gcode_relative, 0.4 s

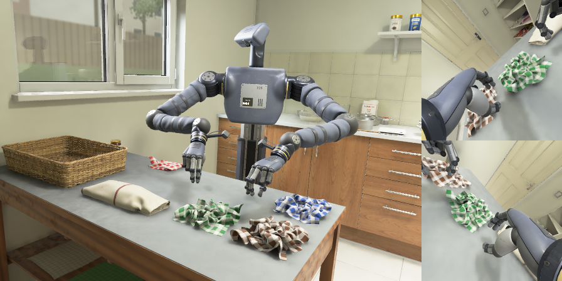R 579 -167 86, 21 1 -98, 98 1 21, 40, tips 15 20 124, 24 74 125, 6 75 125, -9 40 66, -21 39 59. L 667 50 90, 29 -18 -94, -76 55 -34, 41, tips 15 -20 124, 23 -76 125, 6 -76 125, -10 -40 66, -21 -39 60. Base. Camera 1668 62 463, -97 -16 -21, -17 98 4

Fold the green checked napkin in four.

T1 G91 G1 X15.3 Y5.5 Z-4.7 A-0.1 B2.3 C-4.6 S15.3
T1 M100 (thumb) 1.5 15.7 -3.6
T1 M100 (index) -1.4 -7.7 -1.9
T1 M100 (middle) -0.3 -7.0 -2.4
T1 M100 (ring) 0.3 0.0 -3.1
T1 M100 (little) 0.2 0.4 -1.1
T2 G91 G1 X-3.0 Y-6.9 Z-1.4 A-1.1 B-4.8 C-10.9 S41.6
T2 M100 (thumb) -0.5 12.0 2.2
T2 M100 (index) 1.5 -4.4 0.0
T2 M100 (middle) 0.0 -3.7 1.5
T2 M100 (ring) 0.0 0.0 1.8
T2 M100 (little) -0.4 0.0 1.8
